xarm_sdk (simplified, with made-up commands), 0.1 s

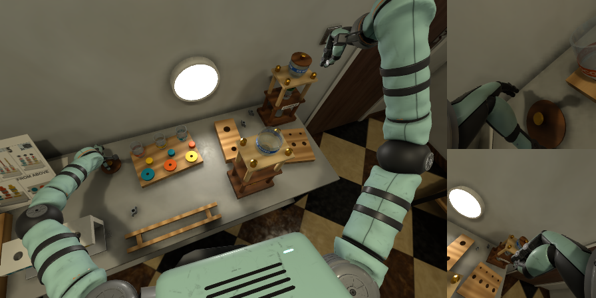R 553 -298 618, 0 0 -100, 100 -8 0, 0, tips 12 35 102, 20 40 105, 4 41 105. L 605 475 71, 0 0 -100, -91 -41 0, 81, tips 13 19 98, 18 -98 99, 3 -99 100. Base. Camera 120 49 965, 48 -12 -87, -11 -99 7
right.set_servo_cartesian([552.8, -297.7, 617.9, 179.9, -0.2, 85.2])
right.set_gripper_position(0)
right.move_thumb(11.6, 35.1, 101.8)
right.move_index(20.1, 39.6, 104.7)
right.move_middle(4.4, 40.6, 105.0)
left.set_servo_cartesian([605.2, 474.8, 71.0, 179.7, 0.0, -66.1])
left.set_gripper_position(850)
left.move_thumb(13.3, 19.2, 98.0)
left.move_index(17.9, -98.0, 98.9)
left.move_middle(3.4, -98.9, 99.6)
base.move(0.0, 0.0, 0.0)

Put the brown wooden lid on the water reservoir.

right.set_servo_cartesian([552.5, -297.9, 618.0, 179.9, -0.2, 85.2])
right.move_thumb(11.3, 36.0, 102.1)
right.move_index(20.2, 39.4, 105.2)
right.move_middle(4.4, 40.2, 104.8)
left.set_servo_cartesian([605.9, 473.4, 67.1, 179.9, 0.0, -66.1])
left.move_thumb(13.3, 19.4, 97.9)
left.move_index(18.0, -98.0, 99.0)
left.move_middle(3.4, -99.6, 99.5)
base.move(-0.1, 0.1, 0.0)
